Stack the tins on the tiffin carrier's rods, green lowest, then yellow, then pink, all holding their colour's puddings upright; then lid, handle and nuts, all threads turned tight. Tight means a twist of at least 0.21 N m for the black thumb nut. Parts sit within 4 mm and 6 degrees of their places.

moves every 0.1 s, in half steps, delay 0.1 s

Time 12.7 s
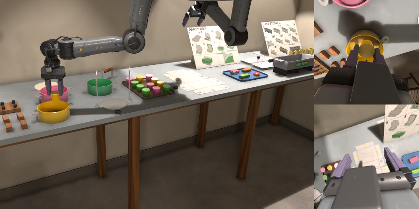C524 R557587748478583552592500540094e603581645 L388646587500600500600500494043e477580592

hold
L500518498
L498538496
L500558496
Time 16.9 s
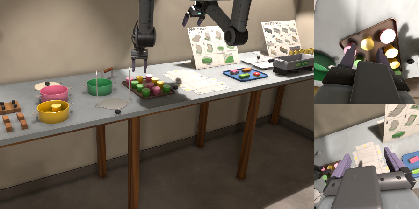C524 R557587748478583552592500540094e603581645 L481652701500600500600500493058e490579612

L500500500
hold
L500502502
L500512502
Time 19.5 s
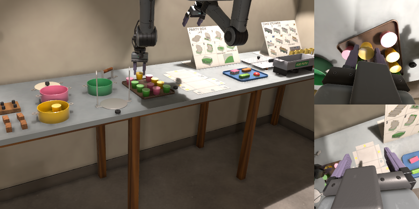C524 R557587748478583552592500540094e603581645 L480654701500600500600500493043e491579614

L432442434
L415466416
L408484407
L406492409
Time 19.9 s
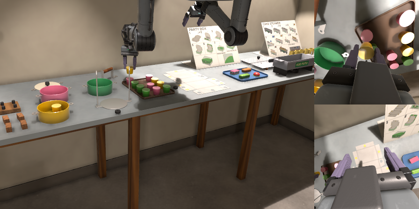C524 R557587748477583551592500540094e603581645 L464643685500600500600500493043e489581600

L406494409
L408496407
L410498405
L412498404
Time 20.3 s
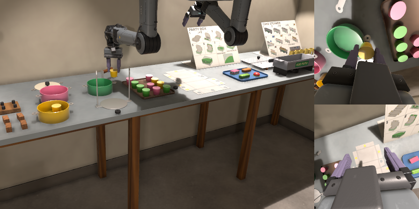C524 R557587748477583551592500540094e603581645 L444642664500600500600500493043e493581590

L415496402
L419498398
L423498397
L425496395
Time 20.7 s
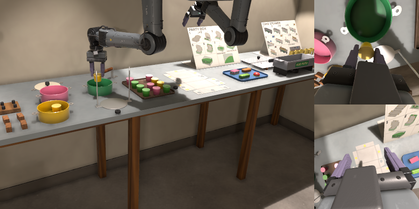C524 R557587748477583551592500540094e603581645 L426641642501600500600500493043e498581589

L430496391
L432498389
L436498388
L438496386
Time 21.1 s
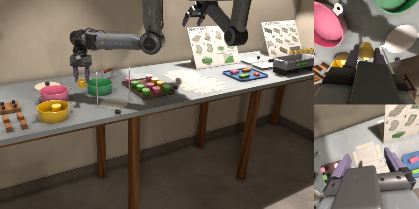C524 R557587748477583552592500540094e603581645 L411641617500600500600500493043e498581593

L440498384
L442498382
L444500384
L446504389
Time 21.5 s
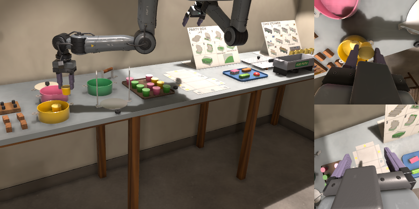C524 R557587748477583552592500540094e603581645 L398640591500600501600500493043e489581596

L451510401
L459514418
L473518443
L485520467
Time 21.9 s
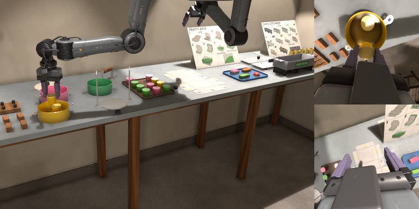C524 R557588748477583551592500540094e603581645 L388643571500600500600500493043e476580591

L493514485
hold
L500500500
hold
hold
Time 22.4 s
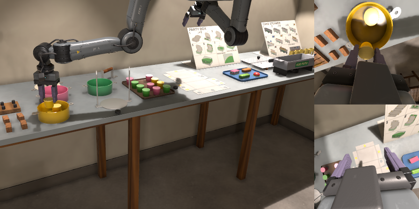C524 R557587748478583552592500540094e603581645 L387645568500600500600500493043e474579588

hold
L500518504
L499540506
L502558504
L500566502
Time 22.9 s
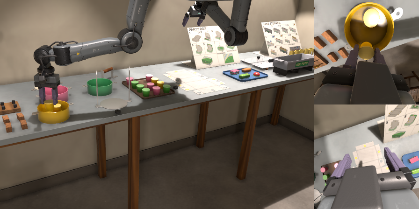C524 R557587748478583552592500540094e603581645 L387650568500600500600500493043e473579587

L500554500
L500534500500500502510
L500516500500500500504
L500504500500500500500
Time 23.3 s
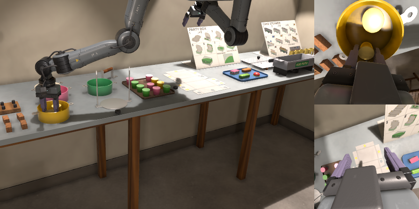C524 R557587748478583551592500540094e603581645 L387661569500600500600500493043e471579584

L500500502
Le503502508
hold
hold
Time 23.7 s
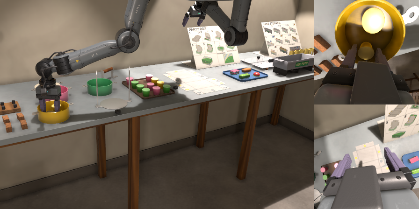C524 R557588748478583551592500540094e603581645 L387662569500600500600500493047e471579585

L500500498
hold
hold
hold
L500472500
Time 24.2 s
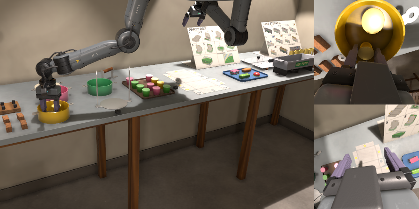C524 R557587748478583552592500540094e603581645 L387662569500600500600500493047e471579585

L502444504500500500511
L511430531
L524430564500502500500
L535450598500504500500
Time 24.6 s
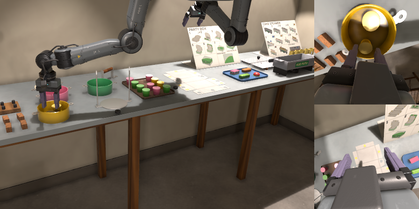C524 R557588748477583551592500540094e603581645 L388652571500600500600500493047e475580588

L541474618500506498500
L545488625500510498500
L547494625500512498500
L549500625500516500500
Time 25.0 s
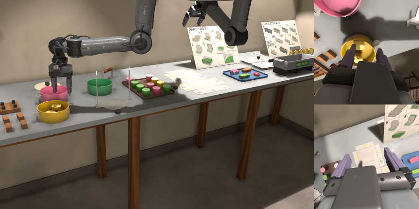C524 R557587748478583552592500540094e603581645 L396644595500600499599500488058e486581594

L549502625502518500500
L551502619502518498500
L558500618502520500500
L568502613502520500500
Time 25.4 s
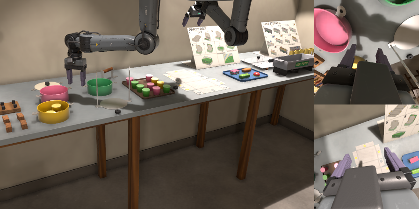C524 R557587748478583552592500540094e603581645 L407644622500600499597500476058e492581593

L577504605500520498500
L585502600500520498500
L592502591502520500500
L601502581502520500500
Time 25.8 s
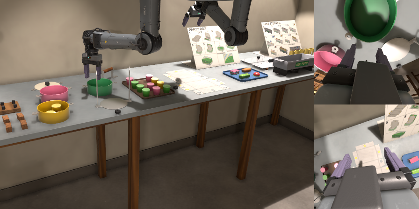C524 R557587748478583552592500540094e603581645 L424644646500600499592500461058e494581590

L610502572500520500500
L615502563500520498500
L618504551500520498500
L623504543502520498500
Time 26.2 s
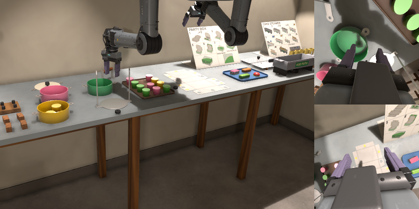C524 R557587748478583552592500540094e603581645 L448645663500600499585500447058e494581586

L625502535502520500500
L628502532500520500500
L626504532500518498500
L626508532500516498500
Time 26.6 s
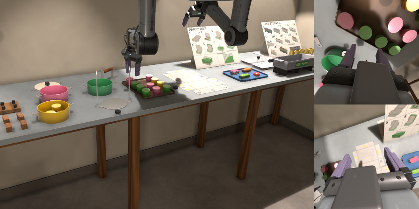C524 R557588748478583551592500540094e603581645 L476646671499600500576500435058e491580583

L624512529500514498500
L608514526500512500500
L588518522500510500500
L561522516500508498500
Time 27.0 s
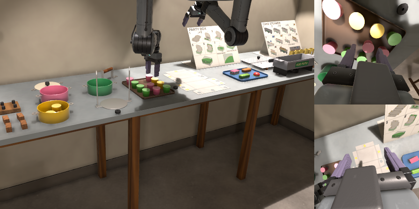C524 R557587748478583552592500540094e603581645 L502648678499600499568500427058e488581589

L537522509
L518514504
hold
hold
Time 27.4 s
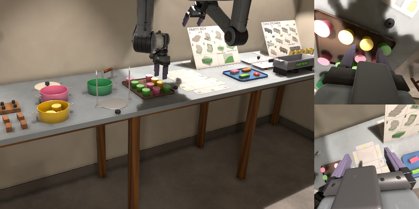C524 R557587748478583552592500540094e603581645 L512652680500600499566500425058e490581594

hold
L500512500
L500524500
L498534500e508500505
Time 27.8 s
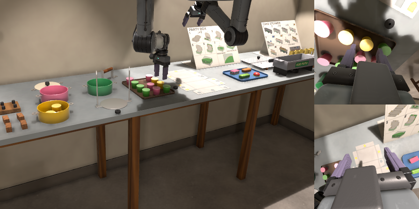C524 R557587748478583552592500540094e603581645 L512653680500600500566500425058e490581594

L498538500
L500534498
L500520502
L500508502
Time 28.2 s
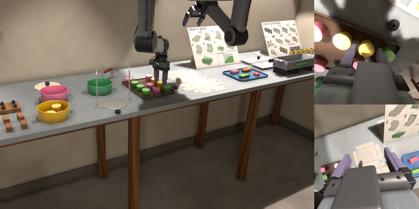C524 R557587748478583552592500540094e603581645 L512661680500600499566499425058e491581596

hold
L500502498
L500502498500500500481
hold
